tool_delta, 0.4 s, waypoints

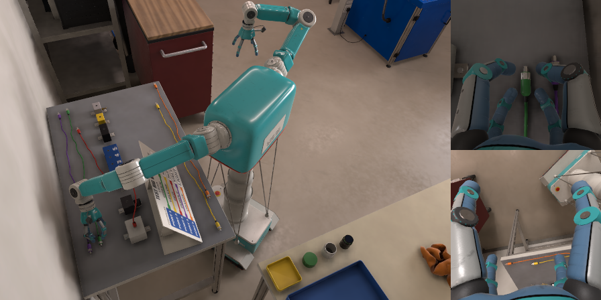R 169 1101 1567, 0 100 0, -57 0 -82, 126, tips 0 -73 123, 72 0 123, 0 72 123, -72 0 123. L -450 1378 607, 27 75 -60, -43 -47 -77, 38, tips 0 26 123, 26 0 123, 0 -25 123, -26 0 123. Base. Camera 1419, 5 78 62, 100 -6 0

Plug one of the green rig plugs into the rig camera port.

R500500500 L495495509500500500501t500500500i500500500m500500500r500500500 B500500500
